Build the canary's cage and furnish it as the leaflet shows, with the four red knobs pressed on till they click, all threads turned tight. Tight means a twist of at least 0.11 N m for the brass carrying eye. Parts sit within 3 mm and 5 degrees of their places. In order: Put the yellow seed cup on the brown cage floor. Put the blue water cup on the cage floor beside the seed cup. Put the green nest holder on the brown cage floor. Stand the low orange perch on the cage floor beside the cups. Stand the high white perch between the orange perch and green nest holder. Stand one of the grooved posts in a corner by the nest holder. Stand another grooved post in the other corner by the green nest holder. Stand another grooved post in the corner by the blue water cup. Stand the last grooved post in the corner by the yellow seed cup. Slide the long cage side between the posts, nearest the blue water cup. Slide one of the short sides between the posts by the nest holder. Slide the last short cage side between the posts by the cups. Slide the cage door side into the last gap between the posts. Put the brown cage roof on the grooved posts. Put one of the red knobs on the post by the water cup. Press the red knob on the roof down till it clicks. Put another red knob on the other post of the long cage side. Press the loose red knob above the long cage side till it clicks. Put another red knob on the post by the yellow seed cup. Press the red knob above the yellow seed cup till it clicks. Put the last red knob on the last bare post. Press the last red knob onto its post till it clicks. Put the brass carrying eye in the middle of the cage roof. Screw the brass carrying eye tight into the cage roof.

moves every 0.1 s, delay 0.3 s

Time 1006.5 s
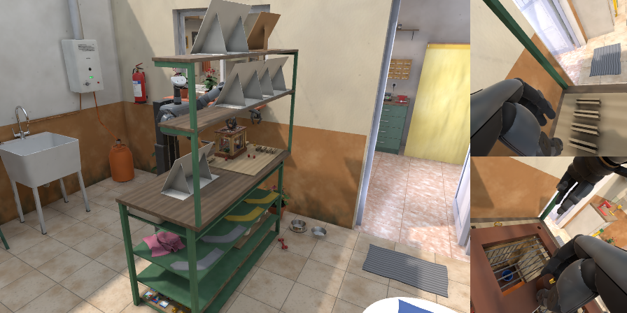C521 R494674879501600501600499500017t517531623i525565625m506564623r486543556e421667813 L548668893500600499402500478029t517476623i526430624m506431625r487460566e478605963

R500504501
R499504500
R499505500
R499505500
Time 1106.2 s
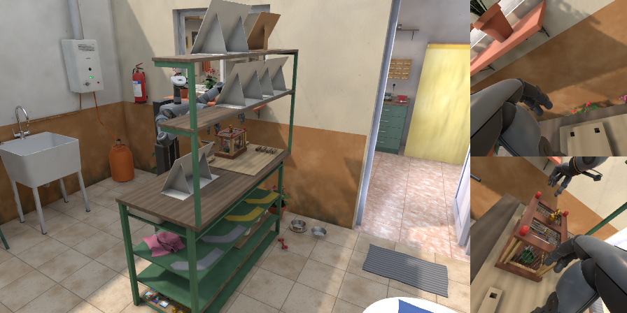C521 R459667827500600499570501571070t516503624i528590625m506590625r487540566e376669782 L522679937499600500485499401070t517496623i527410625m506410624r487460567e470610982

L507506514
L504502506
hold
hold
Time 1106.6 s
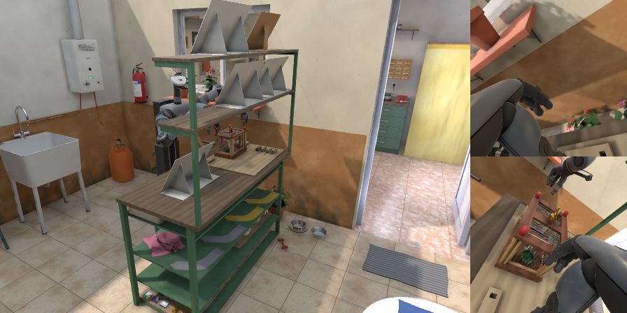C521 R459667827500600499570501571070t516503624i527590625m506590625r487540566e376669782 L527683948500600500481500402070t517496623i527410625m506410624r487460567e468615988

hold
hold
hold
hold
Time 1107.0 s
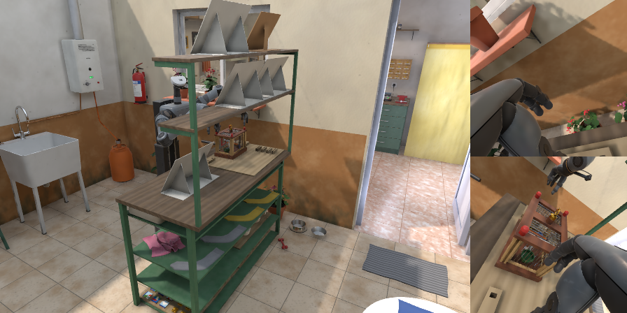C521 R459667827500600499570501571070t516503624i527590625m506590625r487540566e376669782 L528683948500600500481500402070t517496623i527410625m506410624r487460567e468615988

hold
hold
hold
hold
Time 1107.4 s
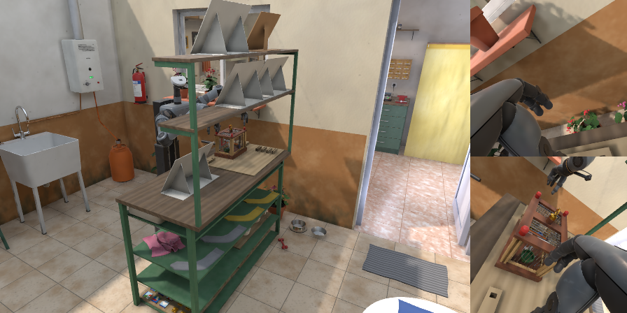C521 R459667827500600499570501571070t516503624i528590625m506590625r487540566e376669782 L528683948500600500481500402070t517496623i527410625m506410624r487460567e468615988

done
